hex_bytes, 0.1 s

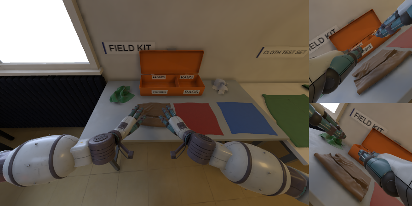R 96 563 348, -10 92 37, -26 -38 89, 35, tips 72 128 91, 38 177 119, 6 189 126. L -115 560 346, 10 93 36, -24 38 -89, 36, tips 73 -128 92, 37 -178 119, 6 -190 125. Base. Head 0 45. Camera 1448, 0 71 71, 100 0 0

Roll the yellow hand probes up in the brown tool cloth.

8027FE822800800800B598008008008008008008008008008018028197FF80680DB2E800800800800800800800800800800800800800800
